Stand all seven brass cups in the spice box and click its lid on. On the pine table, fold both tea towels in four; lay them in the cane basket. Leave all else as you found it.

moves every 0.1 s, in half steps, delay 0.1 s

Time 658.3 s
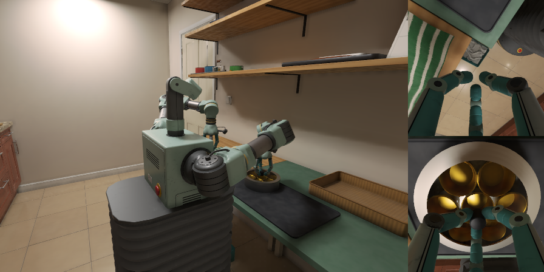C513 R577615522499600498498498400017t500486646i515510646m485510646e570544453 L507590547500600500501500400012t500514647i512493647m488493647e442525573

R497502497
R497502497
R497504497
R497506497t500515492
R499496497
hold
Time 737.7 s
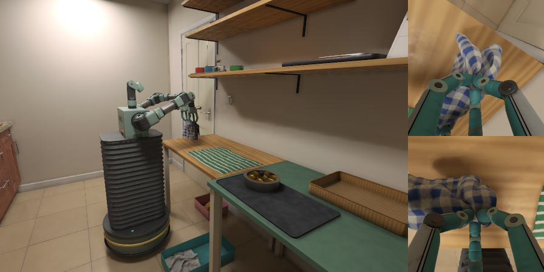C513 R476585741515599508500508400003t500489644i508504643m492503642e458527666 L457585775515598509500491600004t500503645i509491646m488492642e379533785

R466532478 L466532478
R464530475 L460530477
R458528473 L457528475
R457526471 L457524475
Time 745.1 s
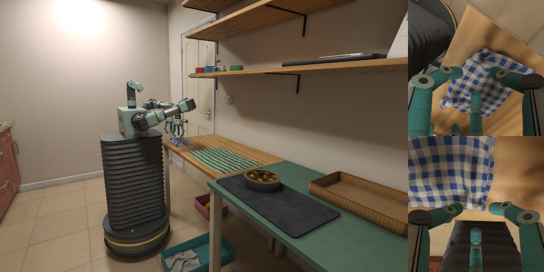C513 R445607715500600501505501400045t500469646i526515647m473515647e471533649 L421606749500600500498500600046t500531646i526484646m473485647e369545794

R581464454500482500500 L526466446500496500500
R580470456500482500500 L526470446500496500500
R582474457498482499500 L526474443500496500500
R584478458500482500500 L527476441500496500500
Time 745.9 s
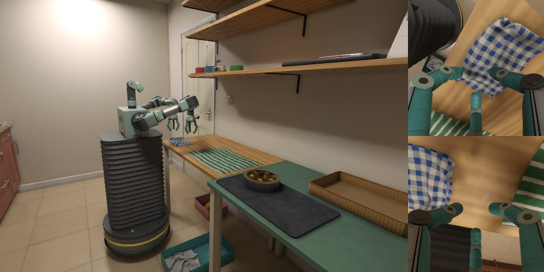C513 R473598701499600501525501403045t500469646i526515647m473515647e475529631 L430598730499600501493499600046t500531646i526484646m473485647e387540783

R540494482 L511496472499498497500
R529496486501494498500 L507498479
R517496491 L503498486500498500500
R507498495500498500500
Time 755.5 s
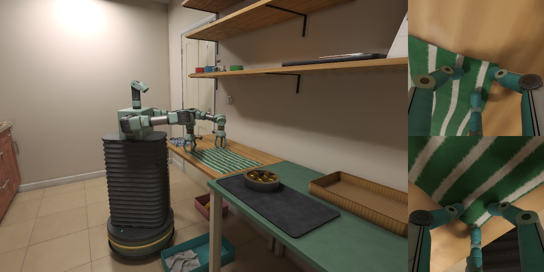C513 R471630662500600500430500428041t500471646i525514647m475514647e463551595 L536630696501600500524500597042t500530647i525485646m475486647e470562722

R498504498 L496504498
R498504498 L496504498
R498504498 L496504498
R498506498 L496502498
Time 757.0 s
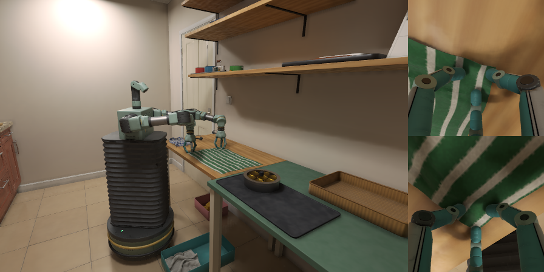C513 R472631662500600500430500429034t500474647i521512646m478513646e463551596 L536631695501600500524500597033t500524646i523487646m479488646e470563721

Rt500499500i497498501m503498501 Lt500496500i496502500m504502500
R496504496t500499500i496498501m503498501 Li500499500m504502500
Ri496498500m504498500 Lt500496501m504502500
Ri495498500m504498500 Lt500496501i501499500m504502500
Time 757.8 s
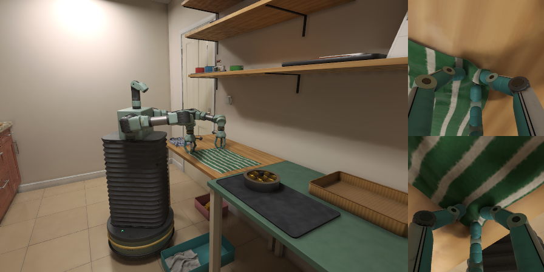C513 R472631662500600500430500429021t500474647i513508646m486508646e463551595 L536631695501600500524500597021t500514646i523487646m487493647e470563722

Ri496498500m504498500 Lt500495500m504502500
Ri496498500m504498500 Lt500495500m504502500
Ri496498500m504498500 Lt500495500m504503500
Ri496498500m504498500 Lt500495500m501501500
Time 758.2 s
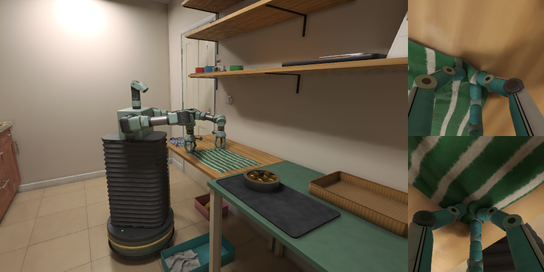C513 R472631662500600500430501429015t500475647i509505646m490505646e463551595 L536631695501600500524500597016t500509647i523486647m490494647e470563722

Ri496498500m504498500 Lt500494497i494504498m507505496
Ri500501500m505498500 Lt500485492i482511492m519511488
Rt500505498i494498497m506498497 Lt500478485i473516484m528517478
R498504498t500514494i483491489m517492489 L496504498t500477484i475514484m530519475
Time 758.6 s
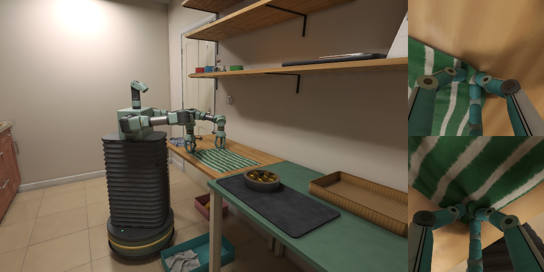C513 R471631662500600500430500429013t500474647i509504647m492503647e463551595 L536631696501600500524499597007t500507647i514492643m492493647e470563722

Rt500522490i473486480m525487480 Li482511488m529520476
R498502498t500521489i471486476m528487477 Li483510489
Rt500514493i471489478
R498502498
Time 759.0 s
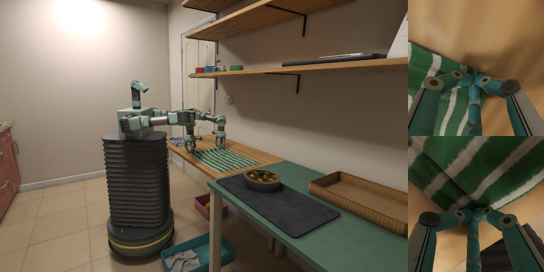C513 R472631662500600500430500429003t500487642i507499645m492498645e463551595 L536631696501600500524500597003t500506646i511494642m492492646e470563722

R498504498 L496504500
hold
hold
hold
hold
hold
L496506498
R498506498
L496504498
R498504498
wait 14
R498498498 L494500500
R498492500 L494492498500500502500
R498480500 L492482501
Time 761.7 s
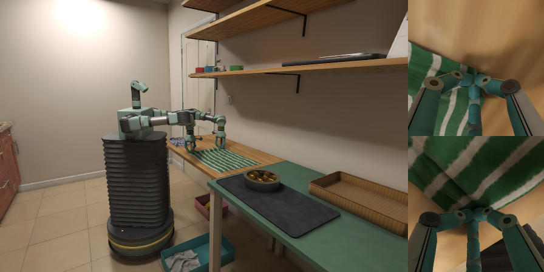C513 R472631662500600500430500429003t500487642i507499645m492498645e463551595 L536631695501600500524500597003t500506646i511494642m492492646e470563722

R496470502 L492472501
R494464502500498500500 L488464503500502502500
R494462502 L488462503
R494464504 L486464505
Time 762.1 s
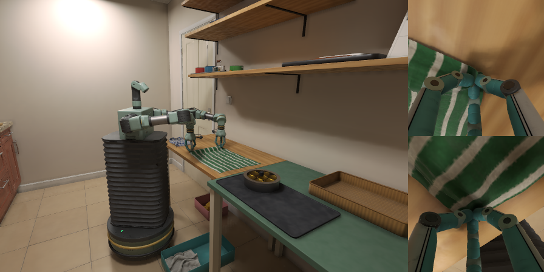C513 R471627663500600500430500428003t500487642i507499645m492498645e462548596 L535627696499600500525500597003t500506646i510494641m493492646e470560723

R494466506 L486466507
R493468509 L487468509
R493470509 L487470511
R493476509 L487474509
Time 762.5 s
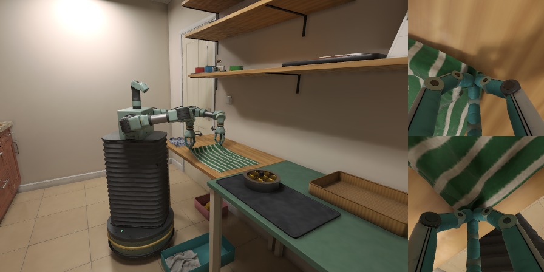C513 R471621664500600500431500428003t500487642i507499645m492498645e462544597 L534621697499600500525500597003t500506646i510494641m493492646e469556726

R492482507 L488480507
hold
hold
hold
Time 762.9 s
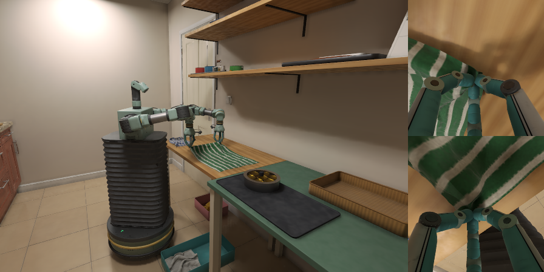C513 R470619665500600500431500428003t500487642i507499645m492498645e461543598 L533619699499600500525500597003t500506646i510494641m493492646e469555728

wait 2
R494492500 L494490502
R492486505 L490484507500500498500
R489476511 L487476513
R487470515 L483470517500498496500
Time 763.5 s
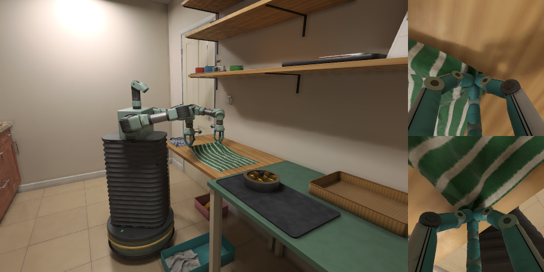C513 R469617666500600500431500428003t500487642i507499645m492498645e461542598 L532617700499600500525500597003t500506646i510494641m493492646e468553730

R483462519 L480462524
R480456524 L478454526500500496500
R478452526 L476450530500500496500
R476450528 L474450530502500496500
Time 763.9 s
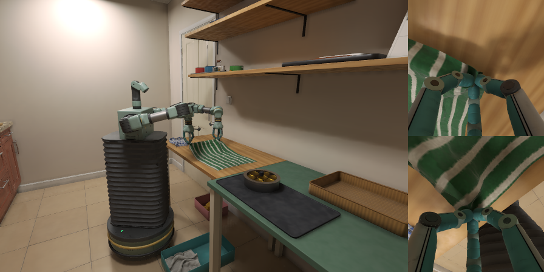C513 R467611670500600500431500428003t500487642i507499645m492498645e460538602 L529611704502600500525500597003t500506646i510494641m493492646e465549738

R476452528 L474452532502500496500
R478452528 L474452532502500496500
R476454530 L474452534500500496500
R476454532 L472454532500500496500
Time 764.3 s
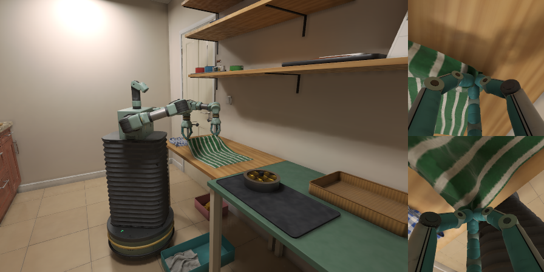C513 R463603675500600500431500428003t500487642i507499645m492498645e458532606 L525603710504600501524498597003t500506646i510494641m493492646e460544745

R474456532 L472454532500500496500
R474456532 L472456534502500496500
R474456532 L472456534502500496500
R472456532 L472456534502500494500
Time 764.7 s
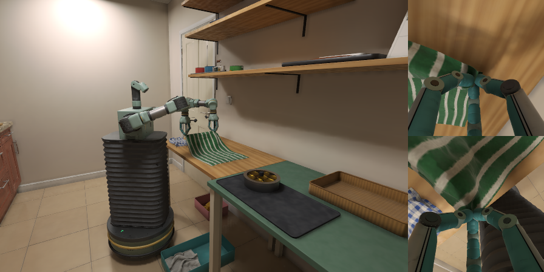C513 R459596681500600500431500428003t500487642i507499645m492498645e455528612 L521596716507600501524498597003t500506646i510494641m493492646e455540752

R472456534502502500500 L470456534502500494500
R470458534 L471458536502498494500
R473460536 L471458536502500494500
R471460536 L471460536504500496500
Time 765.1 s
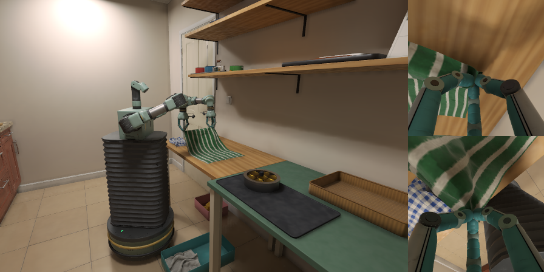C513 R455589687500600500430500429003t500487642i507499645m492498645e452524618 L517589722511599501524496597002t500506646i510494641m493492646e450537759

R471460536 L469460536504500496500
R469462536 L469462536504500496500
R472464534 L470464534502500494500
R474468532 L474466530
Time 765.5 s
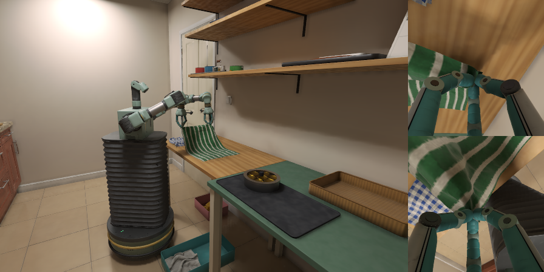C513 R450582694500600500430500429003t500487642i507499645m492498645e448520624 L512582729514599503524494597002t500506646i510494641m493492646e444534765

R478472528 L478472526502500496500
R482478521 L482478521
R485484515 L485484515502500498500
R489488511 L489486511
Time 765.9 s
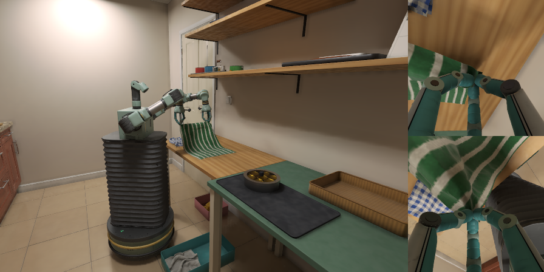C513 R447578699500600500430500429003t500487642i507499645m492498645e445518628 L509578734516599504524493597002t500506646i510494641m493492646e440533768

R492492507
R494494502 L494494502
R496496498
hold
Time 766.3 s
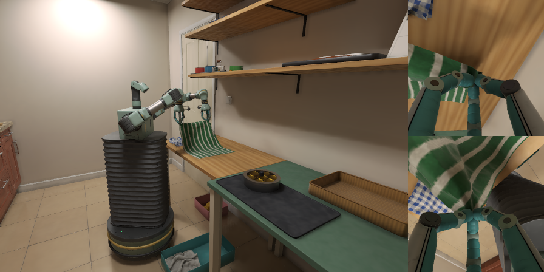C513 R446577700500600500430500429003t500487642i507499645m492498645e445518630 L508577735516599504524492597002t500506646i510494641m493492646e439533769

hold
hold
L498496498500500498500
R500498496 L500496496
R503502492 L503500492
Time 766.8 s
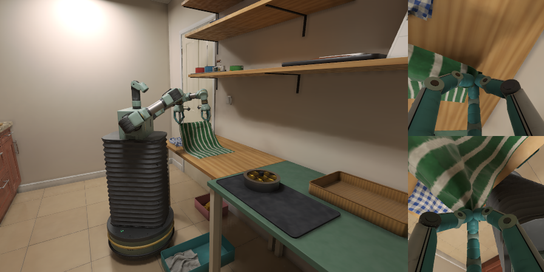C513 R446577700500600500430500429003t500487642i507499645m492498645e445518629 L508577735517598504524492597002t500506646i510494641m493492646e439533769

R509506485 L509504485
R514510479 L516508479
R520512470500498500500 L522510470498500500500
R527516462 L527514464498500502500
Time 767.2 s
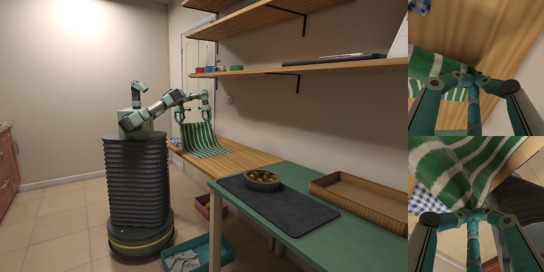C513 R448579697500600500430500428003t500487642i507499645m492498645e446519627 L510579732517598504524492597002t500506646i510494641m493492646e441533767

R531518456 L533514457
R535516453 L537514453498500500500
R536512451 L538510451
R536510449 L536508449498500498500
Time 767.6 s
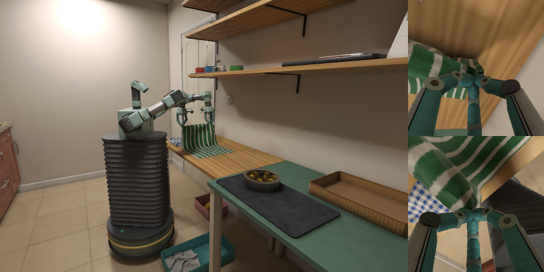C513 R455582690500600500431500428003t500487642i507499645m492498645e450520619 L517582725516599502524494597002t500506646i510494641m493492646e448534760

R536508449 L536506449
R536506449 L536506449498500496500
R536506447 L536504449
R536506447 L534506449
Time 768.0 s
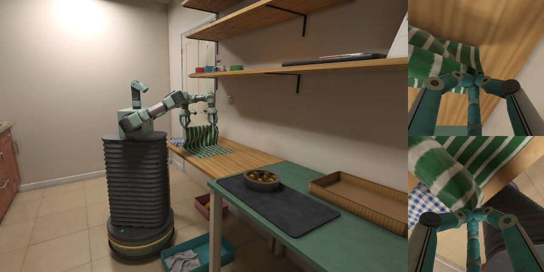C513 R462584681500600500431500428003t500487642i507499645m492498645e452521611 L524583716517598501523495597002t500506646i510494641m493492646e454535752

R534508449 L532508447498500498500
R532510449 L532510449498500496500
R530514450498500500500 L530514450
R528518450 L528516452498500494500
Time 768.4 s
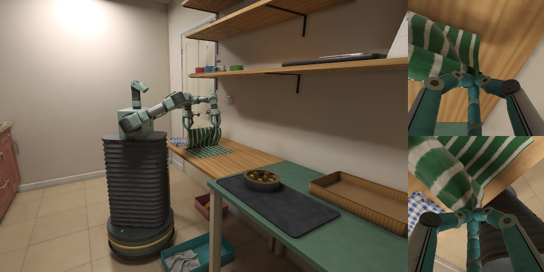C513 R468586673500600500431500428003t500487642i507499645m492498645e454523603 L530586708518598500523496597002t500506646i510494641m493492646e459537744

R528524452 L528522452
R528528452 L528526452498500494500
R528530452 L528528452
R526532452 L526532452500500496500
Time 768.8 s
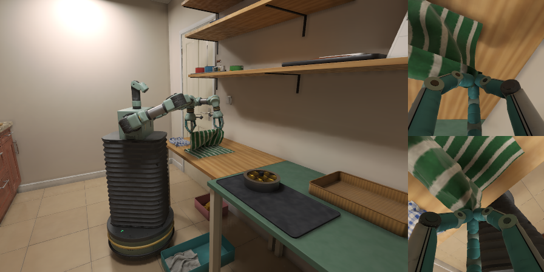C513 R473591664500600500431500428003t500487642i507499645m492498645e455525597 L536590699521598499523496597002t500506646i510494641m493492646e463540737

R527534454 L527532454500500494500
R527536454 L525536456498500494500
R525538454 L525536456
R523538456 L523538458498500496500
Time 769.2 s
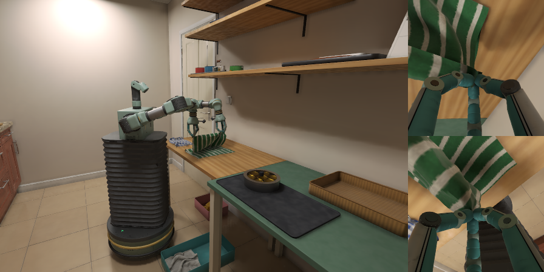C513 R478597657500600500431499428003t500487642i507499645m492498645e457530590 L541597692523597498523497597002t500506646i510494641m493492646e466545730

R523538458 L521536456498500494500
R521540458 L521538458
R521540458 L519540460498502494500
R519542460 L519542460
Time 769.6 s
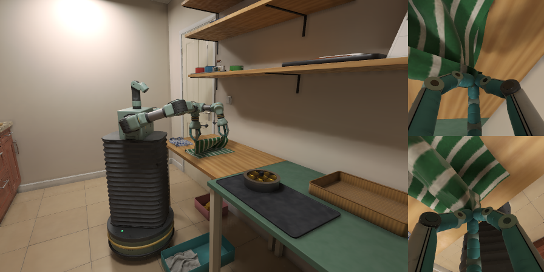C513 R483605650500600500431500428003t500487642i507499645m492498645e458534585 L545604685526597497523497597002t500506646i510494641m494492646e469550723

R519542462 L517542465498500494500
R518540469 L516540467
R514536471 L514536473500500494500
R510530475 L510530477
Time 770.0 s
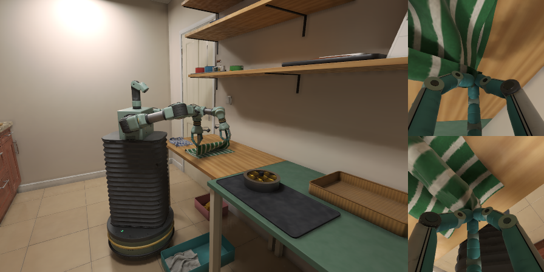C513 R486612644500600500431499428003t500487642i507499645m492498645e459539581 L549612679528596496524498597002t500506646i510494641m494492646e471555717

R509524481 L507524481500500496500
R505520486 L505518486
R503512490 L501512492498500498500
R502506494 L500506494
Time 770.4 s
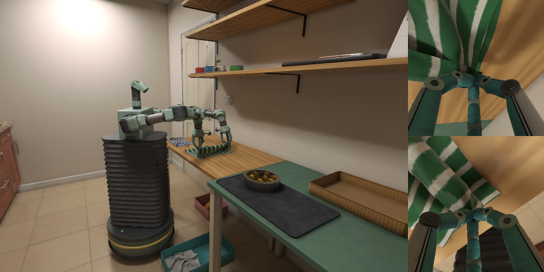C513 R488616641500600500431500428003t500487642i507499645m492498645e459542579 L550616676529595495524498597002t500506646i510494641m494492646e471558714

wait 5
R496498500
L496496502
hold
hold
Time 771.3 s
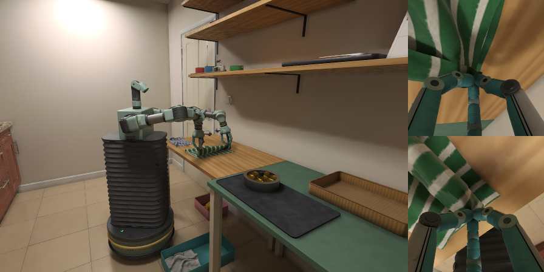C513 R488617641500600500431500428003t500487642i507499645m492498645e459542579 L551616676530595495524498597002t500506646i510494641m494492646e471558714

hold
R494492504 L492492505
R491486509 L489488509502500502500
R487478515 L485480517
R484472521 L482474521
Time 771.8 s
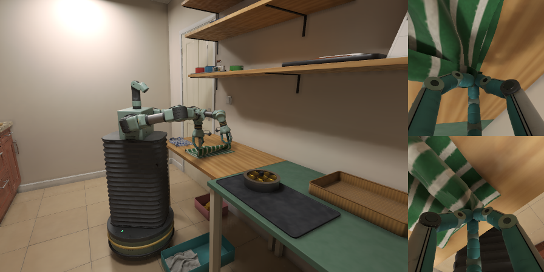C513 R487616642500600500431500428003t500487642i507499645m492498645e459541579 L550615677529596495524498597002t500506646i510494641m494492646e471557716

R480464528 L478466530502500504500
R476458534502500500500 L474460532
R475456536 L473456536502500504500
R475456536 L473456536502500504500
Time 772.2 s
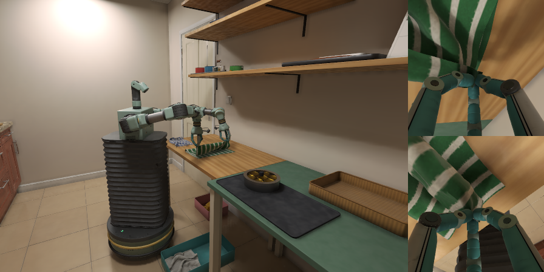C513 R484610647500600500431500428003t500487642i507499645m492498645e459537583 L547610682527596496524497597002t500506646i510494641m494492646e470553722

R475454536 L473456538502500506500
R475454538 L473456538502500506500
R475454536 L473456536
R475454536 L473454536502500504500
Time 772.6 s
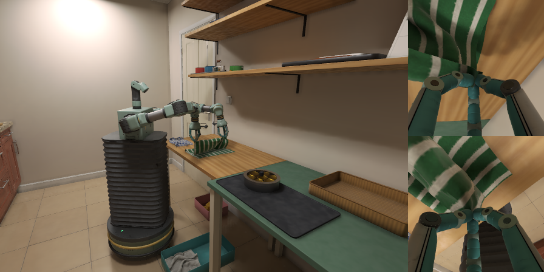C513 R480602653500600500431500428003t500487642i507499645m493498645e458532588 L542603689525597498524496597002t500506646i510494641m494492646e467547729

R475452536 L472452534502500504500
R475450536 L473450536502500506500
R472450534 L474448534
R474450534 L475448536502500504500
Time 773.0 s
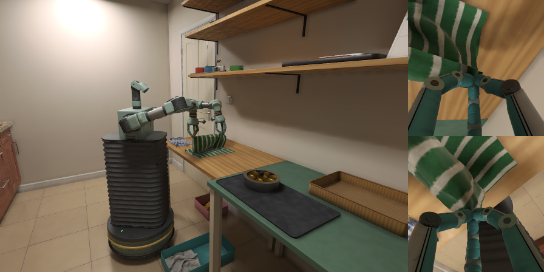C513 R476594660500600500431500428003t500487642i507499645m493498645e456527593 L538595695522597499524496597002t500506646i510494641m494492646e465542734

R474452534 L474450534502500504500
R475452536 L475452536502500506500
R473456538 L473456536
R471462538e493488537 L471460538502500506500
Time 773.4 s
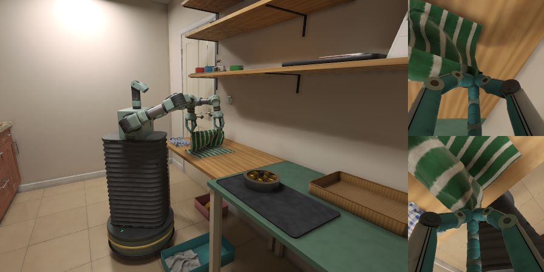C513 R472586666500600500431500428003t500487642i507499645m493498645e454522599 L534587702520598500524496597002t500506646i510494641m494492646e461537738

R471468540 L471466540
R469474540 L469472540502498504500
R467478545 L467476545
R465480547 L465482547502500504500
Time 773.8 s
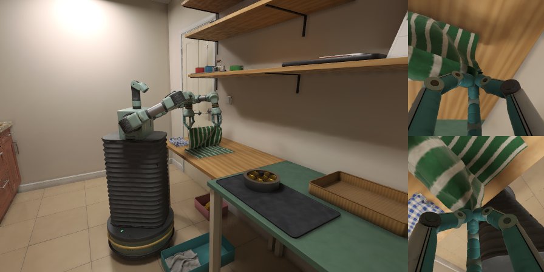C513 R468581674500600500430500428003t500487642i507499645m493498645e452520606 L529581709517598501524495597002t500506646i510494641m494492646e458534744

R464484549 L464484549
R463490547 L465490547502500504500
R469498542 L469498542
R472508534 L473506536
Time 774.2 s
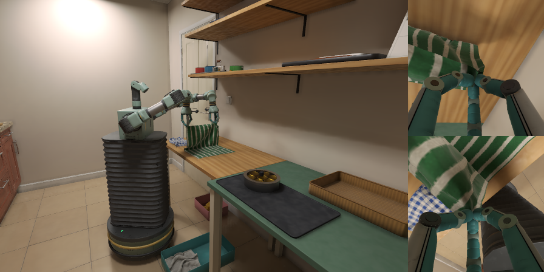C513 R462579683500600500431500428003t500487642i507499645m493498645e451519614 L524579718516599502524495597002t500506646i510494641m494492646e453532752

R478514528 L478514528500500504500
R482518521 L482518521
R487518515 L485518515
R491514511 L489514511
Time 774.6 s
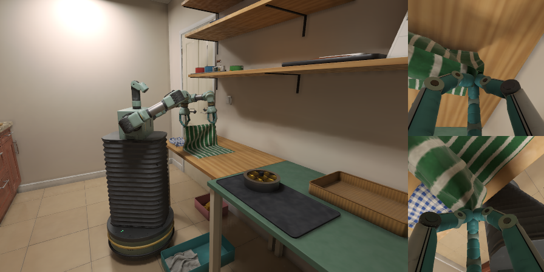C513 R458582688500600500431500428003t500487642i507499645m493498645e451521618 L520582723514599502524495597002t500506646i510494641m494492646e451534756

R492508505
hold
hold
hold
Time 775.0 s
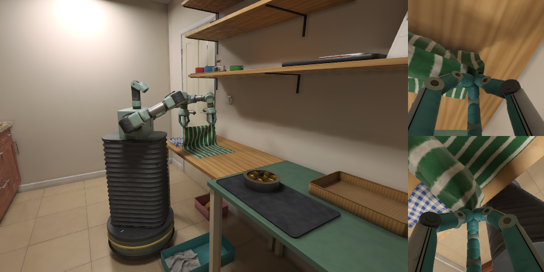C513 R458584689500600500431500428003t500487642i507499645m493498645e451522619 L519584724514599502524495597002t500506646i510494641m494492646e450535757

hold
hold
hold
R498498496 L498496496
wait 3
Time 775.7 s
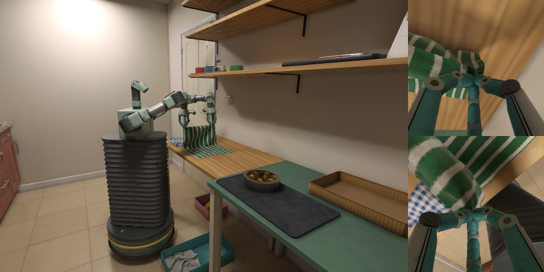C513 R458584689500600500431500428003t500487642i507499645m493498645e451522618 L520584724514599502524495597002t500506646i510494641m494492646e450535757

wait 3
R502498494 L501498492
R505500488502500500500 L507500485
R512502477 L514502475
R518506471504500502500 L520506466500500498500
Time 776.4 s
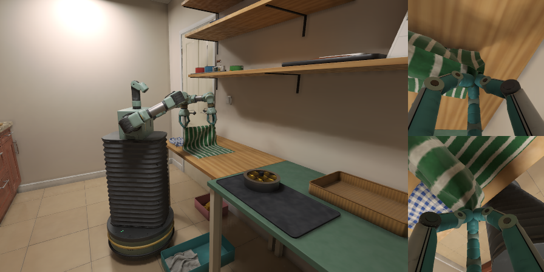C513 R459584687500600501431501428003t500487642i507499645m493498645e452522616 L521584722514599502524495597002t500506646i510494641m494492646e452535755

R523510462504500502500 L527510456
R525514458504500504500 L530514450
R527518454506500504500 L530518448500500496500
R526522452506502504500 L530522450
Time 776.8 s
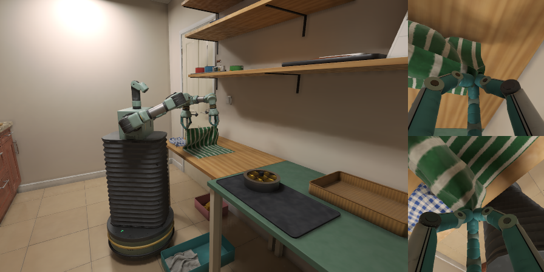C513 R463587681498600504430501428003t500487642i507499645m493498645e454525609 L526587714515599501524495597002t500506646i510494641m494492646e457537748

R526528452506500504500 L528528452498500496500
R527534454506500504500 L527532454498500496500
R527538454506500504500 L525538456498500496500
R527542454508500503500 L525540456498500494500
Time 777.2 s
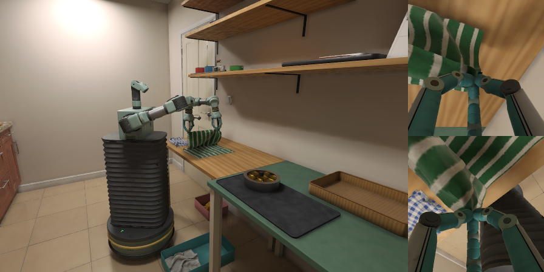C513 R468593673496600508430502428003t500487642i507499645m493498645e457530599 L532593706517599500524495597002t500506646i510494641m494492646e461540742

R527544454508500505500 L523542456
R525544454508500505500 L523544456500500494500
R523544454508500505500 L523542456500500494500
R523542454508500503500 L523542456498500494500
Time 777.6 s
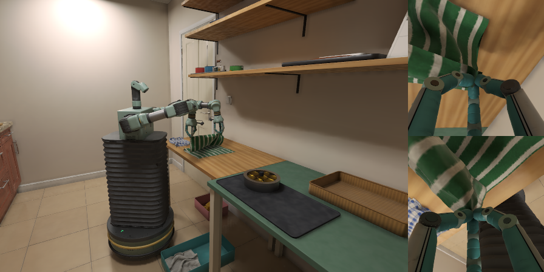C513 R473601665492599513430504429003t500487642i507499645m493498645e459537590 L536601699519598500524495597002t500506646i510494641m494492646e465546736

R523542454508500503500 L521542458
R523544456508500503500 L521544458498500494500
R523544456508500505500 L521544458
R523544456508500505500 L521542456498500494500
